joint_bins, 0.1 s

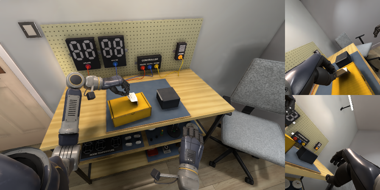R joints 52 40 -133 119 -67 -90 91, 431 -69 92, 85 -2 -53, 53 -1 85, 39, tips 15 20 125, 21 74 125, 4 74 125, -13 74 122, -28 76 109. L joints 48 43 -25 92 77 -86 -41, 540 249 166, 32 -39 -87, -61 62 -50, 0, tips 15 -41 124, 21 -52 125, 4 -54 124, -12 -53 121, -28 -50 109. Torso joints 492. Base. Head 17 41. Camera 114 26 562, 72 23 -65, 30 -95 0

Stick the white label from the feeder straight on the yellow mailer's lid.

128 128 128 128 128 128 128 105 128 128 128 128 128 128 128 128 128 128 128 128 128 128 128 130 125 128 128 128 127 125 0 128 128 128 128 129 128 128 128 128 128 128 128 128 128 128 128 128 128 128 128 128
